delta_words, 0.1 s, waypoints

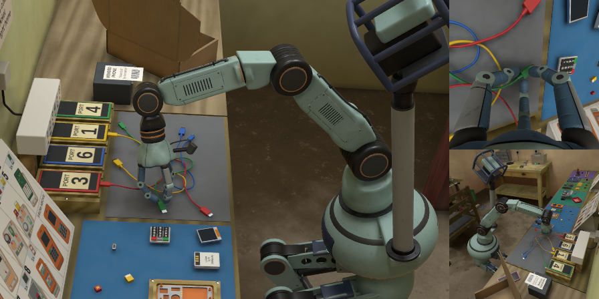R -46 1197 1352, 20 93 -32, -48 -20 -85, 19, tips 0 -18 146, 15 9 146, -15 9 147. Base. Camera 1227, 6 61 79, 100 -9 0

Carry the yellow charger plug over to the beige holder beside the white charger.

R up 18 tipaway 0 open 1t500499501i500500500m500500500 B500500500
